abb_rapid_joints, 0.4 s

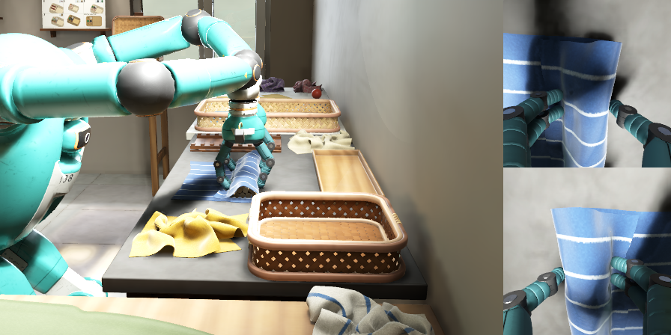R joints 119 53 -77 94 95 -89 -112, 544 -88 22, 2 -1 -100, -100 0 -2, 55, tips 0 -35 146, 12 37 147, -12 37 147. L joints 135 49 -101 92 -72 73 66, 544 59 22, 2 -1 -100, 100 -1 2, 56, tips 0 35 145, 12 -37 147, -12 -37 147. Torso joints 328. Base. Camera 609 -1269 391, -4 96 -27, 100 4 0
T_ROB_R: MoveAbsJ [118.8,52.9,-77.0,94.1,94.6,-88.7,-112.4], vmax, fine, tool0;
T_ROB_R: g_MoveTo 55.1;
T_ROB_R: Set_thumb [0.0,-35.3,145.6];
T_ROB_R: Set_index [11.5,36.9,146.8];
T_ROB_R: Set_middle [-11.5,36.8,146.7];
T_ROB_L: MoveAbsJ [135.3,49.2,-100.5,91.6,-71.8,73.2,65.6], vmax, fine, tool0;
T_ROB_L: g_MoveTo 55.6;
T_ROB_L: Set_thumb [0.0,35.4,145.4];
T_ROB_L: Set_index [11.5,-37.3,146.7];
T_ROB_L: Set_middle [-11.5,-37.1,146.6];
Set_torso [327.9];
Set_base [0.0,0.0,0.0];

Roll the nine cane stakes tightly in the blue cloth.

T_ROB_R: MoveAbsJ [119.9,55.6,-78.4,102.2,88.6,-85.4,-106.0], vmax, fine, tool0;
T_ROB_R: g_MoveTo 33.4;
T_ROB_R: Set_thumb [0.0,-28.4,144.6];
T_ROB_R: Set_index [11.5,29.9,145.9];
T_ROB_R: Set_middle [-11.5,30.9,146.3];
T_ROB_L: MoveAbsJ [137.8,51.2,-102.3,99.6,-79.6,68.9,73.7], vmax, fine, tool0;
T_ROB_L: g_MoveTo 40.5;
T_ROB_L: Set_thumb [0.0,27.1,144.3];
T_ROB_L: Set_index [11.5,-29.5,145.8];
T_ROB_L: Set_middle [-11.5,-29.3,145.6];
Set_base [0.0,0.1,0.0];
